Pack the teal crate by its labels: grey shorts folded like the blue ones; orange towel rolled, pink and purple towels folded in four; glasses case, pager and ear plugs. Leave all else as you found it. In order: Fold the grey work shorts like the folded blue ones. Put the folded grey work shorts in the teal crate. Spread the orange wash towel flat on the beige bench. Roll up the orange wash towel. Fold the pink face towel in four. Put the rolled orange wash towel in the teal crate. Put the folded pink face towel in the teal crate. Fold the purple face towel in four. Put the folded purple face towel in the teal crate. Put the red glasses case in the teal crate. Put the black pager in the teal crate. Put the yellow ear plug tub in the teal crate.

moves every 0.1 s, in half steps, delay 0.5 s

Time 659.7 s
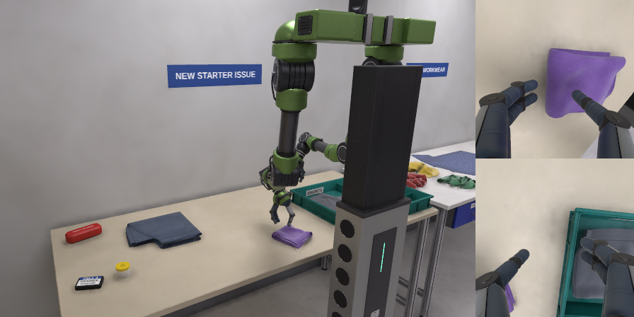C516 R575658702493599512576498565079t500451646i512547647m488547647e625597627 L551684627508599492573489432054t500536645i512465647m488465647e541600562

R500498498 L502522494494500494500t500495499
L504512494494500494500t500497500i500503500m500503500
L506504490494500494500t500495500i500505500m500505500
L506502490492500492500i500505500m500505500
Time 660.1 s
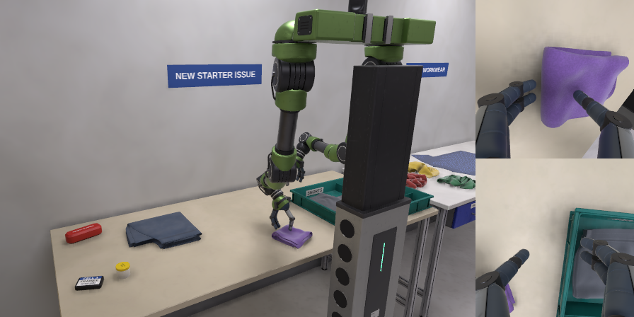C516 R575658702493599512576498565079t500451646i512547647m488547647e626597627 L552690626515598486571479433057t500538645i512464647m488464647e539598570

L506502490492500492500t500495500i500505500m500505500
L506500492t500495500i500505500m500505500
Lt500495500i500505500m500505500
L504498494500500500500t500492500i500508500m500508500
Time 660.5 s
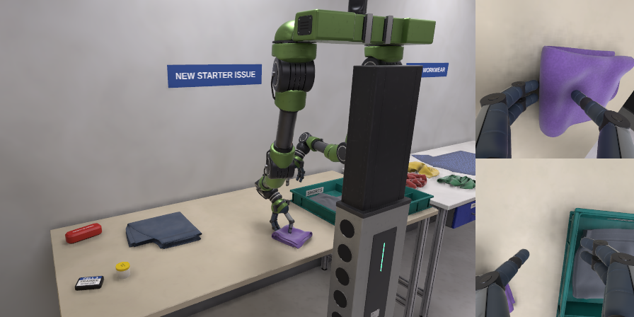C516 R575658702493599512576498565079t500451646i512547647m488547647e626597627 L552693626518597483571475434050t500534645i512467647m488467647e538597575

L504496494502500502500t500495500i500505500m500505500
L504496494504500504500t500495500i500505500m500505500
L504498494504500504500t500499500i500501500m500501500
Lt500491497i500507498m500507498
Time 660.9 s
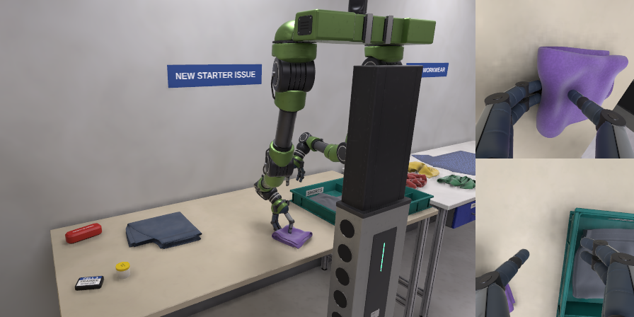C516 R575658702493599512576498565079t500451646i512547647m488547647e626597627 L553693625522595479570469435037t500527645i512474646m488474646e538596578

Lt500483494i500513496m500513496
Lt500479491i500516494m500516494
Lt500484493i500513496m500513496
Lt500487495i500510497m500511497
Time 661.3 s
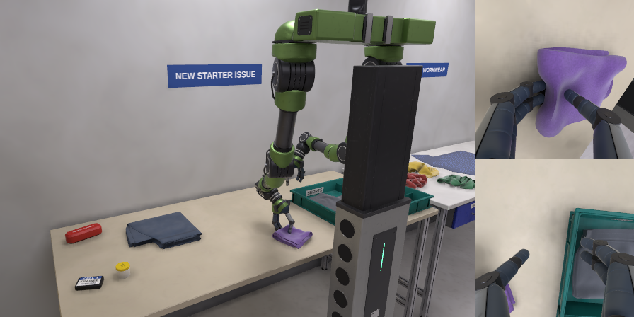C516 R575658702493599512576498565079t500451646i512547647m488547647e626597627 L554693625521596480570471435027t500523646i512479647m488478647e538596576

Lm500510497
Li500510497m500510497
Lt500486494
Lm500511496
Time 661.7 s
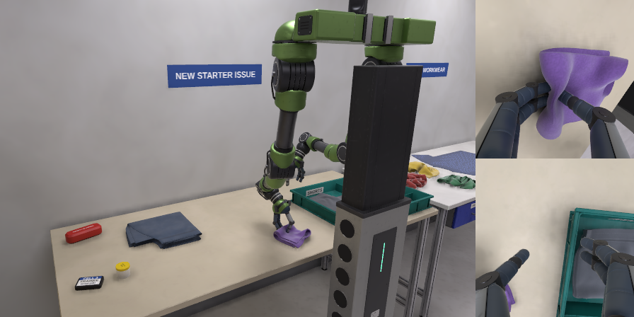C516 R575658702493599512576498565079t500451646i512547647m488547647e626597627 L554693624520596481570472434007t500512642i512488643m488488644e539597574

Li500511496
Lt500485493
L502492496502500502500m500511496
L504480494504500504500
L506470492506500504500
L508464490506500506500
L508462488508500508500
L510462488510500510500
L512464486510500510500
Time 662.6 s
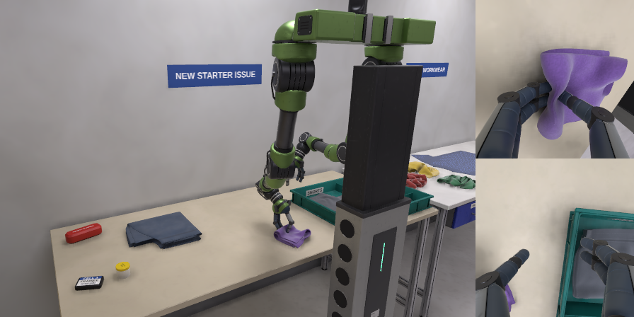C516 R575658702493599512576498565079t500451646i512547647m488547647e626597627 L554692624519596481570473434006t500511643i512489644m488489644e539597572

L514464486512498512500
L514464486512498512500
L514464486512498512500m500512496
L515462484512498512500
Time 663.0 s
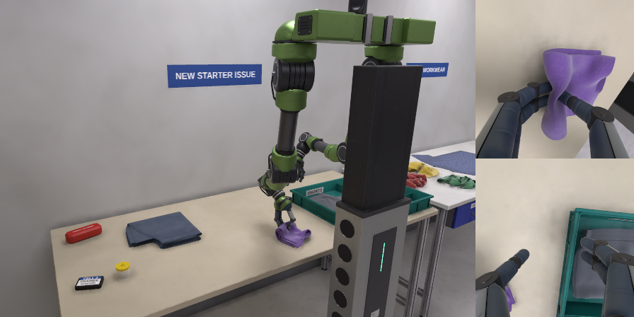C516 R575658702493599512576498565079t500451646i512547647m488547647e626597627 L555687623516598485571478433005t500511643i512489644m488489644e541600564

L515462482512496512500
L517460483512496512500m500512495
L517460483510494510500
L519460481510494510500
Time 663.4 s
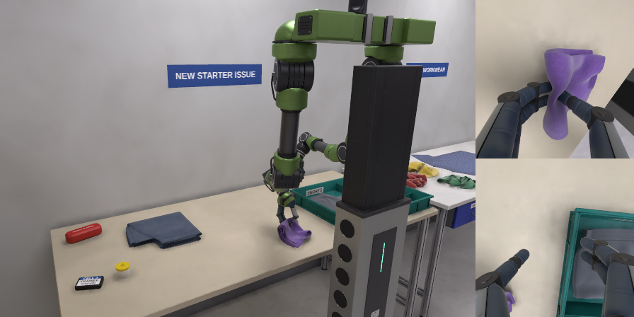C516 R575658702493599512576498565079t500451646i512547647m488547647e625597627 L557681622509599491573488433005t500511642i512489644m488488645e542601555

L519460481510494510500i500512496
L519458483510490510500
L517456483510482508500
L515452482510474506500
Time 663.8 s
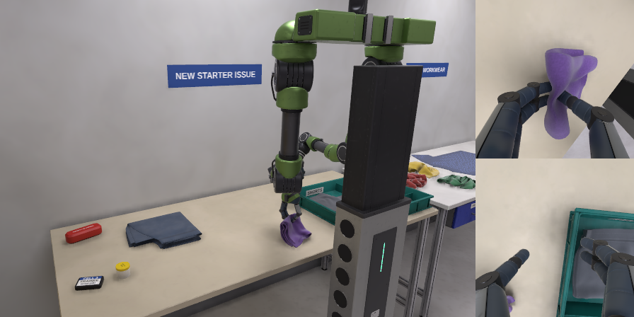C516 R575658702493599512576498565079t500451646i512547647m488547647e625597627 L559676620503600497575496434005t500511642i512489644m488489645e542602548

L515450482510470506500t500485493
L513458484508474504500
L508472490
hold
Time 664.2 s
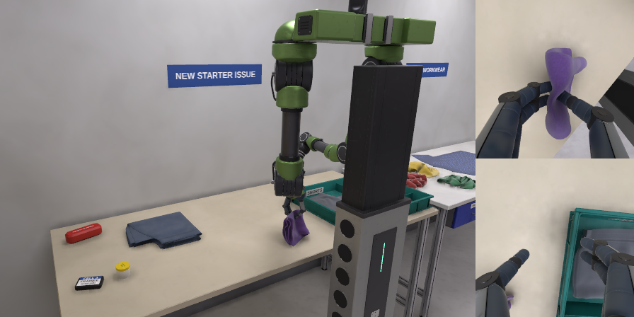C516 R575658702493599512576498565079t500451646i512547647m488547647e625597627 L562668617496600503578505437005t500511642i512489645m488489645e542602540

hold
hold
hold
hold
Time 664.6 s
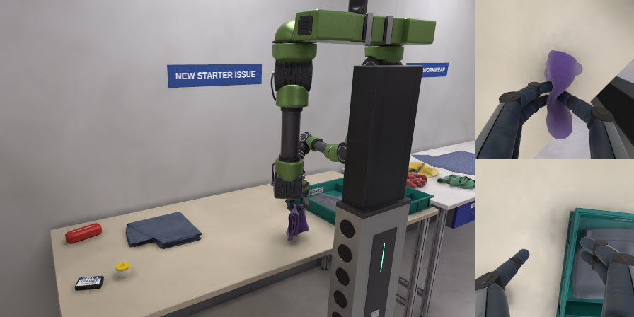C516 R575658702493599512576498565079t500451646i512547647m488547647e625597628 L564662615492599507585511449005t500511642i512489645m488489645e541602535

hold
hold
hold
hold
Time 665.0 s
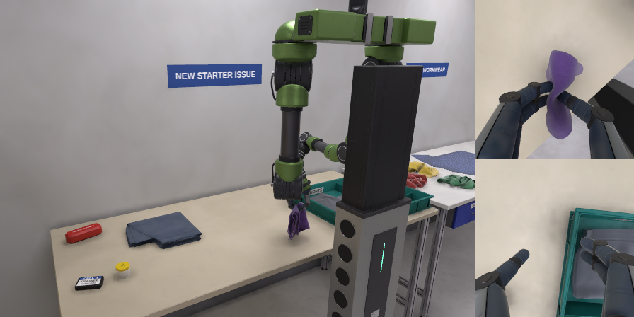C516 R575658702493599512576498565079t500451646i512547647m488547647e625597628 L565660614491599508587511451005t500511642i512490645m488489645e541601533

hold
hold
hold
hold
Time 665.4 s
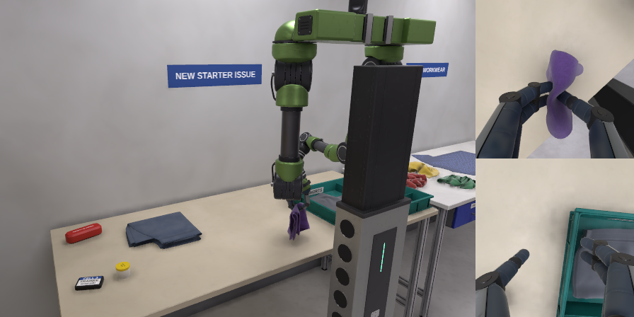C516 R575658702493599512576498565079t500451646i512547647m488547647e625597627 L565660614491599508587511451005t500511642i512490645m488489645e541601533

hold
hold
hold
hold
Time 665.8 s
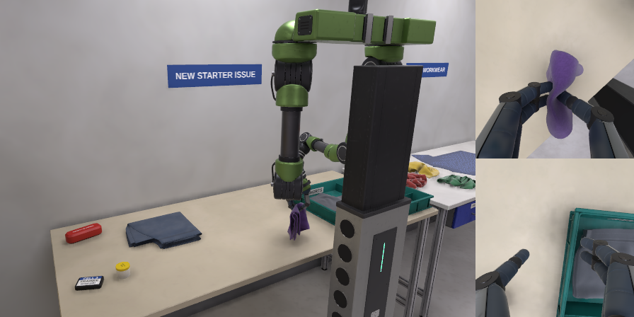C516 R575658702493599512576498565079t500451646i512547647m488547647e625597627 L565660614491599508587511451005t500511642i512490645m488489645e541601533

hold
hold
hold
hold
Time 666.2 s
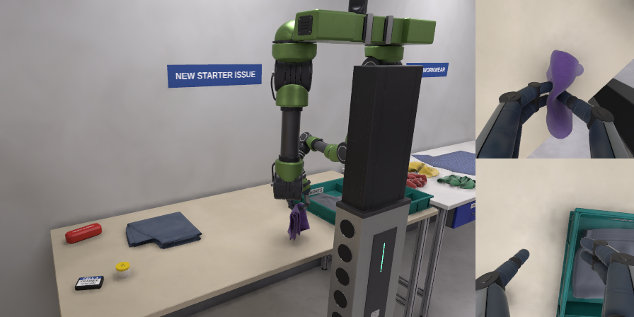C516 R575658702493599512576498565079t500451646i512547647m488547647e625597627 L565660614491599508587511451005t500511642i512490645m488489645e541601533

hold
hold
hold
hold
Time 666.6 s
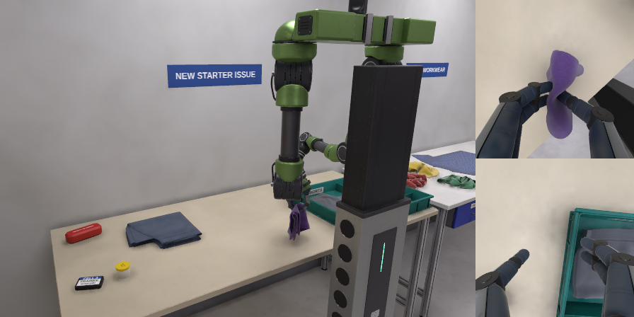C516 R575658702493599512576498565079t500451646i512547647m488547647e625597628 L565660614491599508587511451005t500511642i512490645m488489645e541601533

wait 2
R516496489500504500500 L494492506502488498500
R531494481498506500500 L489482516504478498500
R543494473498508500500 L485476524504470496500
R547494472498510500500 L485474526506466496500
R549494470498510500500 L483472527506466496500m500513495
R547494472498510500500 L483472525506466496500
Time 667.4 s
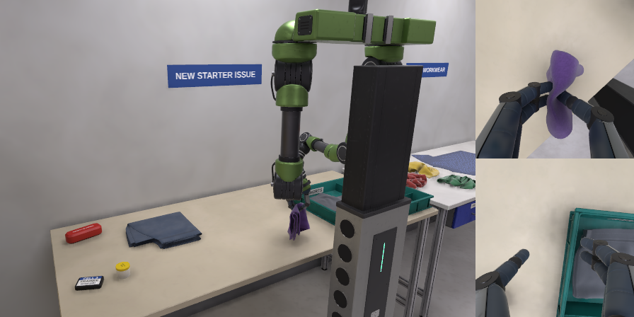C516 R575658702493599512576498565079t500451646i512547647m488547647e625597628 L565660614491599508587511451005t500511642i512490645m488489645e541601533

R549494472496510500500 L483472527506466496500
R547494472496510500500 L483472525506466496500
R549494472496510498500 L483472527506464496500
R547494470498510498500 L483472529506464494500
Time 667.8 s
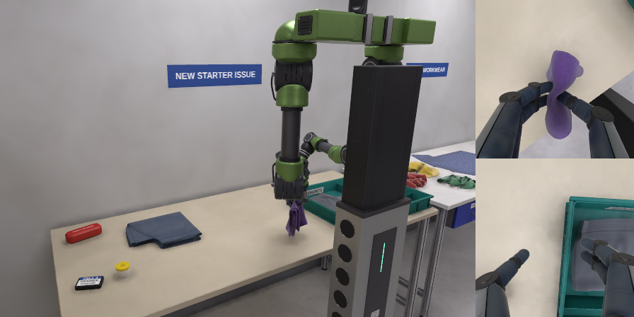C516 R582657698493599511579499561079t500451646i512547647m488547647e629599621 L562656619492599509594510469004t500511642i512490645m488489645e541601533

R547494462500512500500 L483474545508464492500
R548496454502512502500 L482474561508462490500
R546496447502512502500 L484476576508460490500
R546498445502512502500 L483476583508460490500
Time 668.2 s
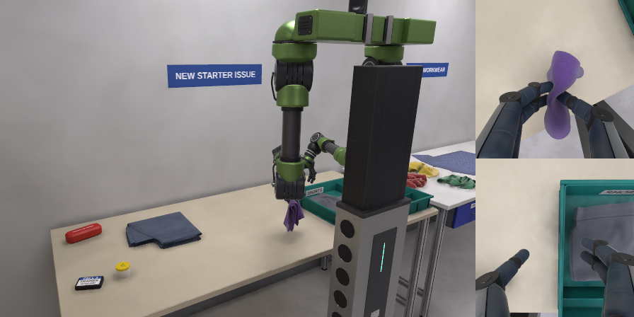C516 R589657694494599510582500557079t500451646i512547647m488547647e632600617 L559652623492599510598509485004t500510642i512490645m488488645e542602534

R544498443502512504500 L483476585508460488500
R544498443504512504500 L483476587508460488500
R544498443504512504500 L481474585508460488500
R544498443504512502500 L485476586508460488500
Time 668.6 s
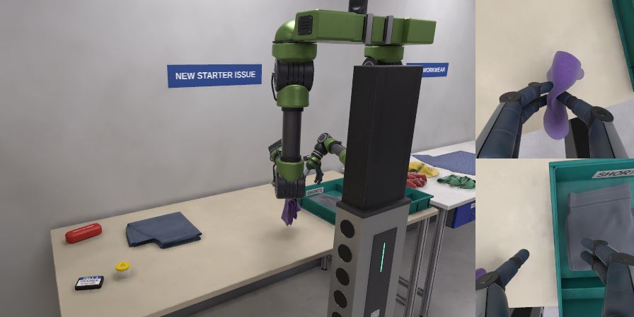C516 R597656687494599510586500551079t500451646i512547647m488547647e636602606 L556648633495599513600504509004t500510642i512490645m488488645e542602538

R536498453502510502500 L499480584508470490500i500511495
R525498463 L515488583506480494500
R517498471500504500500 L527494581504488496500
R515498474500504500500 L533496579504492496500
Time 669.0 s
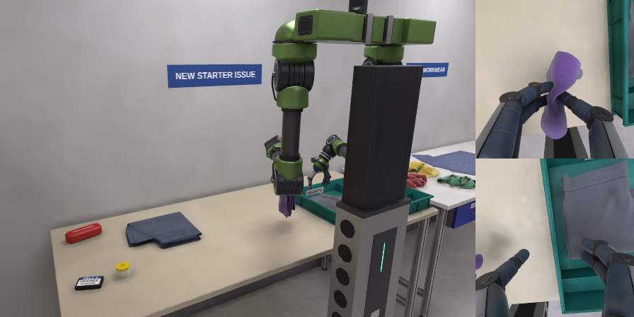C516 R605656678492599512589501545079t500451646i512547647m488547647e638602594 L554644647498599516595497530004t500510642i512490645m488488645e542602547

R515500476 L535496579504492496500
R515500476500504500500 L536496577504492496500
R513498474 L536496577502492496500
R513498474500504500500 L536496577502494496500
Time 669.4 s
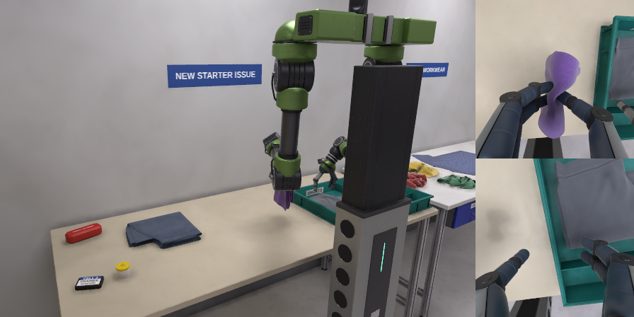C516 R609656672492599514591502541079t500451646i512547647m488547647e639601587 L554642659500598518590492543004t500510642i512490645m488489645e542601555

R513498474 L535496579504494496500
R513498476 L535496579504494496500
R513500476500502500500 L535496579504492496500
R513500476500504500500 L534496575504492496500
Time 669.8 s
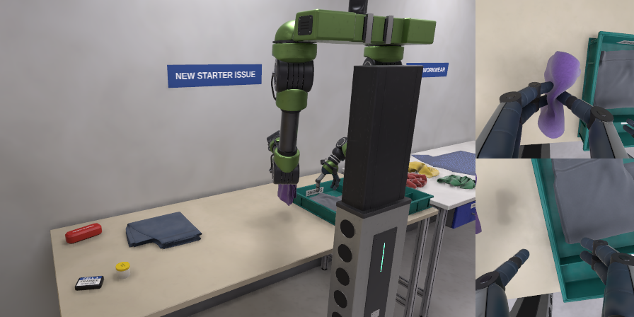C516 R612656668492599514592502539079t500451646i512547647m488547647e639600581 L561642674501598520588490547004t500510642i512490645m488489645e543599569

L524496553
R504498488
R500498494500500500500
hold
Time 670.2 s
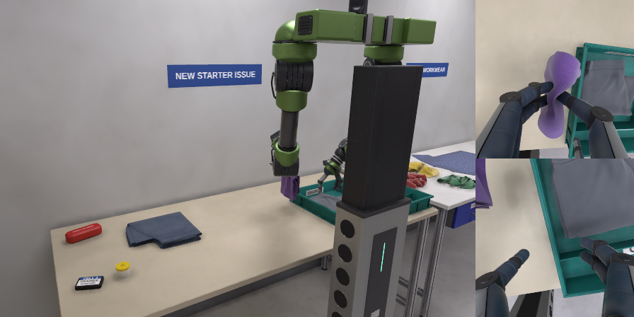C516 R614656665492599514593502538079t500451646i512547647m488547647e638599577 L566642687502598521586488549004t500510642i512490645m488489645e545594581

L500498498500500498500
hold
hold
hold
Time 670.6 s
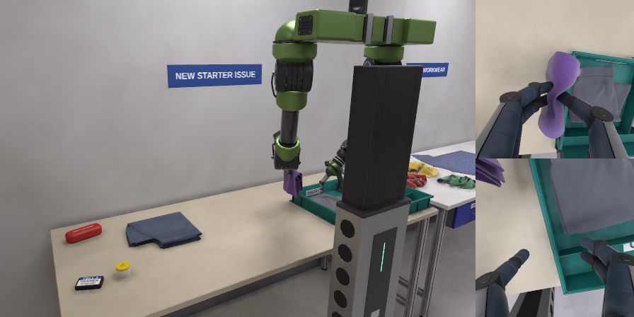C516 R615656663492599514593502536079t500451646i512547647m488547647e638599575 L570642694502598522585487551004t500510642i512490645m488489645e546591587

hold
hold
B500498500
B500493500
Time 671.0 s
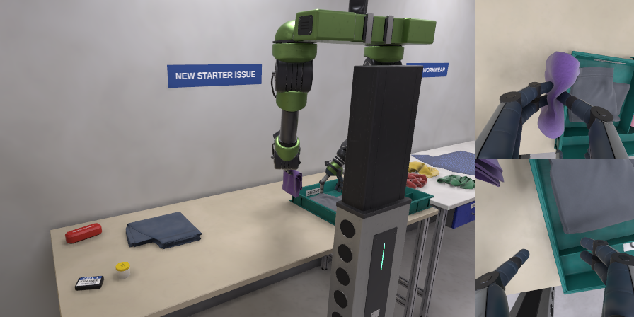C516 R615656663492599514593502537079t500451646i512547647m488547647e638599575 L570642695503598522585486551004t500510642i512490645m488489645e546591587

B500487500
B500480500
B500474500
B500469500
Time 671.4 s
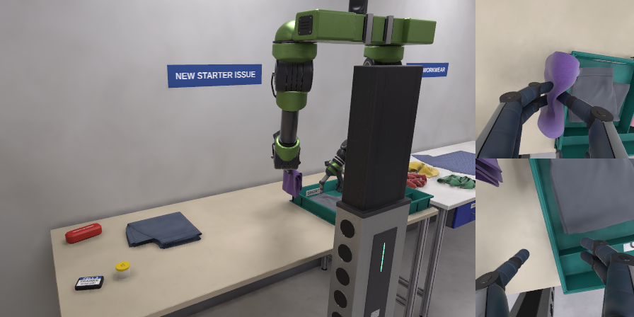C516 R615656663492599514593502537079t500451646i512547647m488547647e638599575 L570641695503598522585486551004t500510642i512490645m488489645e546591587

R506500500 B500464500
L502498498 B499459500
B499455500
B500451500
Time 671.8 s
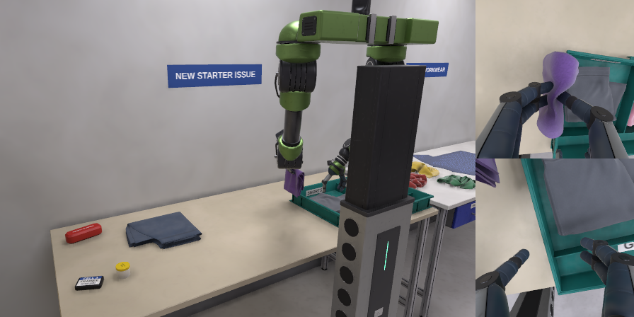C516 R621655667493599514593502537079t500451646i512547647m488547647e645599580 L576641698503597522585486551004t500510642i512490645m488489645e553591591

B500447500
B500444500
B500441500
B500439500
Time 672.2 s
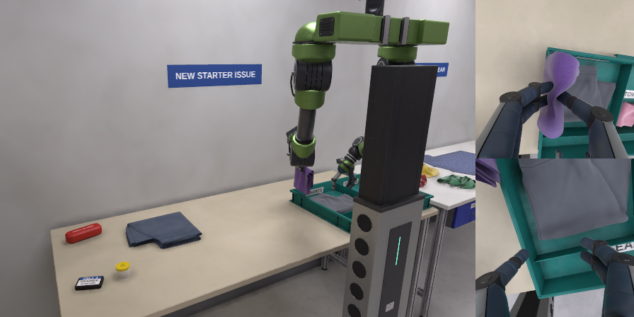C516 R635656674492599514593502537079t500451646i512547647m488547647e656599586 L590641706503598522585486551004t500510642i512490645m488489645e564591598

B499438499
B499437499
B500436500
B500436500
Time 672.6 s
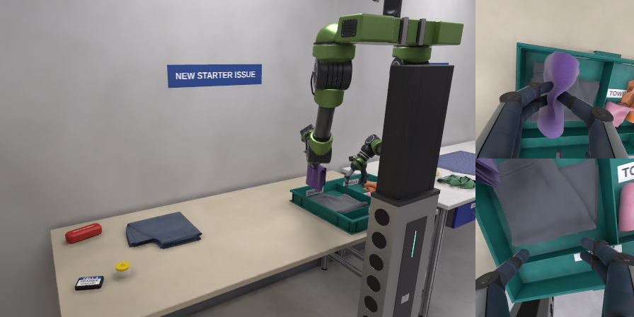C516 R656656686492599514593502537079t500451646i512547647m488547647e676599597 L610641718503598522585486551004t500510642i512490645m488489645e584591609

B500437500
B500438500
B500440500
B499442500
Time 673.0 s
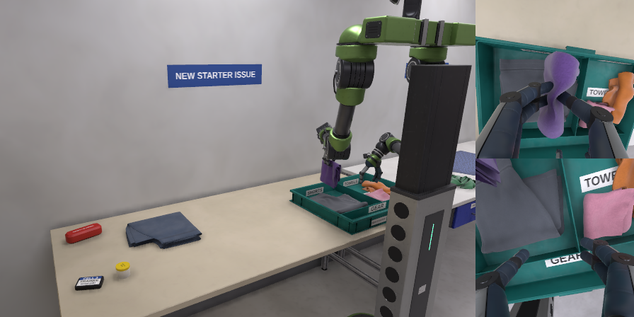C516 R680656700492599514593502537079t500451646i512547647m488547647e700599611 L635641732503598522585486551004t500510642i512490645m488489645e608591623

B499445500
B500449500
B500453500
B500458500
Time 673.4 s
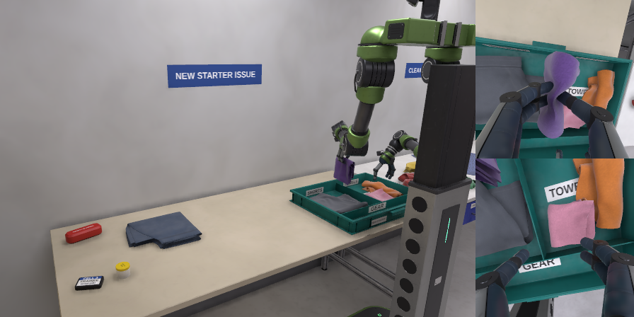C516 R707656717492599513593502537079t500451646i512547647m488547647e730599629 L662642748503598522585486551004t500510642i512490645m488489645e638591641

B500462500
B500467500
B500472500
B500478500
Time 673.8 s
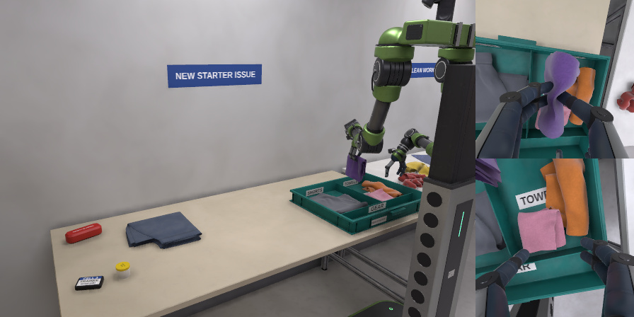C516 R725656727492599514593502537079t500451646i512547647m488547647e745599638 L680641758503598522585486551004t500510642i512490645m488489645e653591649

B500484500
B500490500
hold
hold
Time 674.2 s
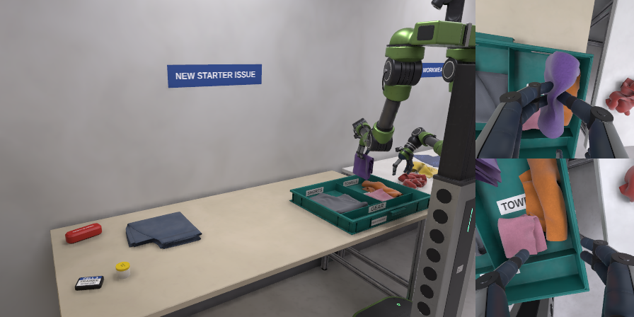C516 R739656735492599513593502537079t500451646i512547647m488547647e760599646 L693642767503598522585486551004t500510642i512490645m488489645e668591658

hold
hold
hold
hold
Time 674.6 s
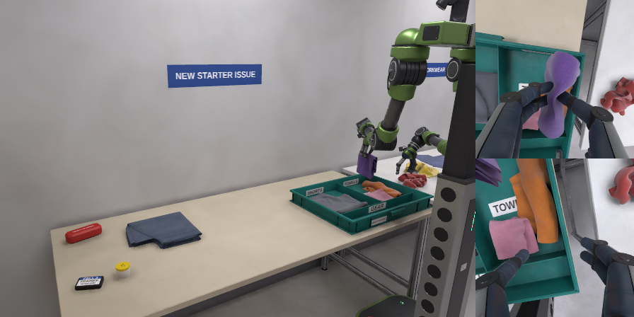C516 R744656738492599513593502537079t500451646i512547647m488547647e767599650 L699641770503598522585486551004t500510642i512490645m488489645e675591662

L492512490502500490500
L483526481505502480500
L473538475505504474500
L471540473505504470500
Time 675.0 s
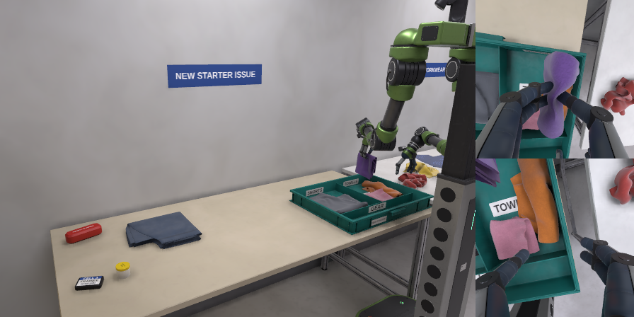C516 R743656738492599514593502537079t500451646i512547647m488547647e767599650 L698641769503598522585486551004t500510642i512490645m488489645e675591662

L471544473505504470500
L473544473505504470500
L481546481507504472500t500485493
L486548488509504474500
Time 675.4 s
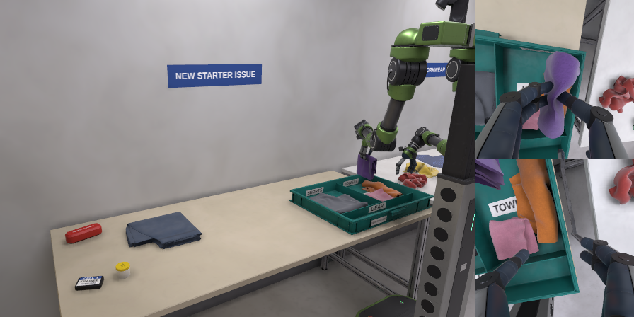C516 R744656738492599513593502537079t500451646i512547647m488547647e767599650 L697645768511597523584478550004t500510642i512490645m488489645e673593660

L492550492509502476500
L494550494509502478500
L494550496509502478500
L496548496509502480500
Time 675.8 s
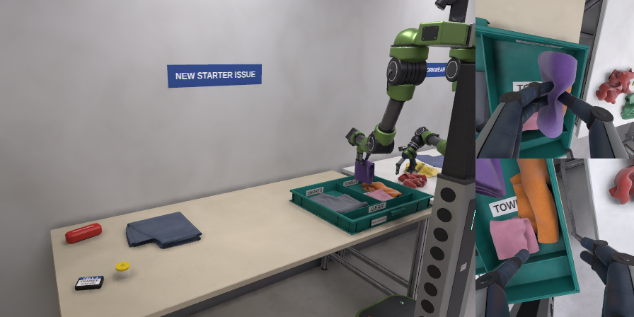C516 R744656738492599514593502537079t500451646i512547647m488547647e767599650 L693651764525594525581465547004t500510643i512490645m488489645e670594657

L496534498507502484500
hold
hold
hold
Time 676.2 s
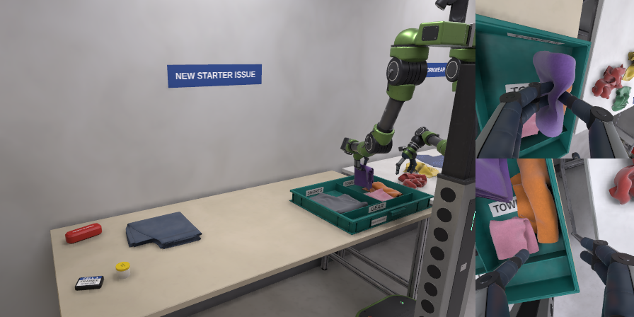C516 R744656738492599514593502537079t500451646i512547647m488547647e767599650 L692660763539587529576452543004t500511643i512491645m488489645e666593658

hold
hold
hold
hold
